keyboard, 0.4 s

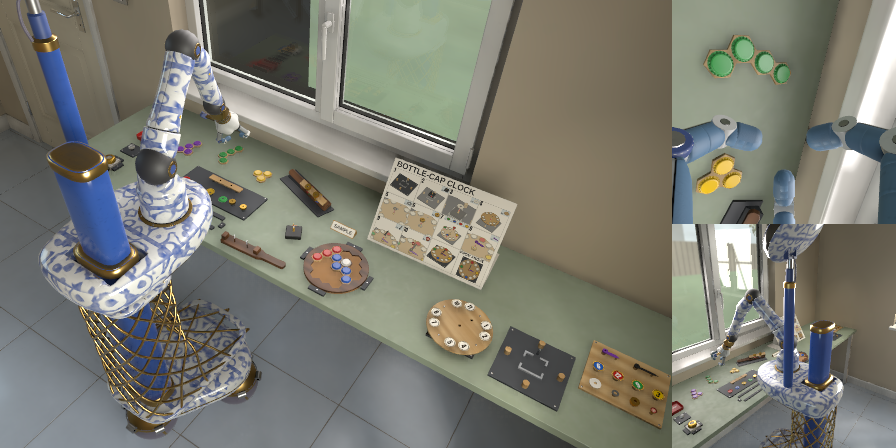R -316 1211 1758, 15 83 53, 71 -47 53, 40, tips 0 -28 132, 24 14 132, -24 14 133. Base. Camera 1352, 4 69 73, 100 -6 0

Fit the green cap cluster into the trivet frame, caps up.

> a48 f54 w37 k23 j7
